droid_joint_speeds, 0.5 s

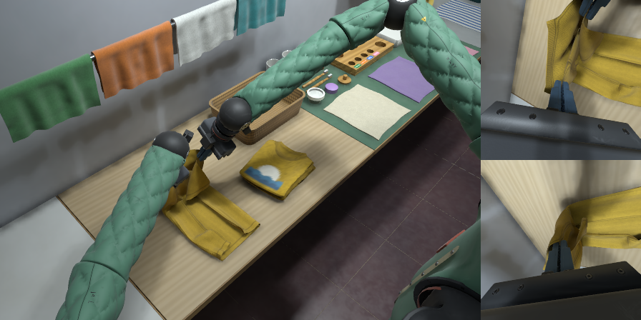R joints 116 20 -123 103 -99 44 3, 823 73 162, 43 24 -87, -90 11 -41, 2. L joints 93 52 -93 111 73 -69 -25, 822 207 174, 42 -15 -89, -91 -8 -42, 3. Torso joints 613. Base. Camera 144 620 1027, 48 -51 -71, -71 -70 2

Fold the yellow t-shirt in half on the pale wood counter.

[0.08, 0.01, -0.03, 0.28, -0.44, 0.08, 0.51, 0.95, -0.01, 0.12, 0.00, 0.30, -0.26, 0.01, 0.25, 0.95, 0.000, 0.000, 0.000, 0.000]
